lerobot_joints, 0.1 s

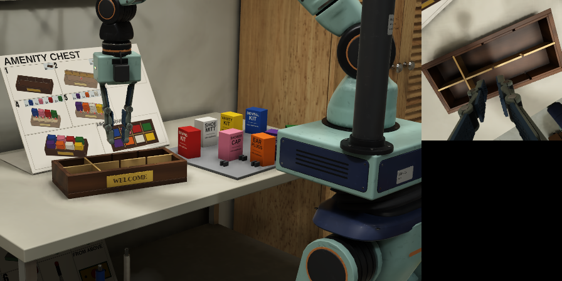R joints -34 40 -13 92 10 49 40, 519 228 981, 1 -1 -100, -38 -92 0, 20. Torso joints 436. Base. Camera -745 1118 1389, 71 -66 -26, -68 -74 2
{"j1.pos": -34.5, "j2.pos": 40.0, "j3.pos": -13.0, "j4.pos": 92.5, "j5.pos": 10.5, "j6.pos": 48.6, "j7.pos": 39.9, "grip.pos": 15, "t1.pos": 436.2, "forward.pos": 0.0, "left.pos": 0.0, "turn_left.pos": 0.0}

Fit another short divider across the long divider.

{"j1.pos": -31.5, "j2.pos": 36.7, "j3.pos": -15.0, "j4.pos": 98.8, "j5.pos": 11.7, "j6.pos": 45.8, "j7.pos": 40.9, "grip.pos": 15, "t1.pos": 436.2, "forward.pos": 0.0, "left.pos": 0.0, "turn_left.pos": 0.0}
